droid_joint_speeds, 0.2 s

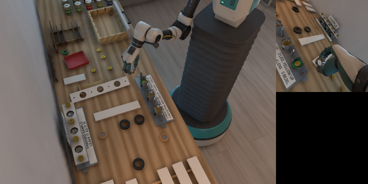R joints 19 3 103 3 -84 0, 526 -248 117, 1 -1 -100, 100 0 1, 32, tips 15 24 124, 24 71 125, 5 70 125, -10 42 56, -22 42 51. Torso joints 407. Base. Camera 1212 386 1158, -45 -39 -80, -65 76 0

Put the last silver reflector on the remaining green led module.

[0.00, 0.01, 0.00, 0.02, 0.00, 0.01, 0.82, -0.005, 0.000, -0.005, 0.000, 0.000, 0.000, 0.005, 0.001, 0.000, 0.003, 0.007, -0.003, 0.000, 0.000, 0.000, 0.000, 0.093, 0.291, -0.47]
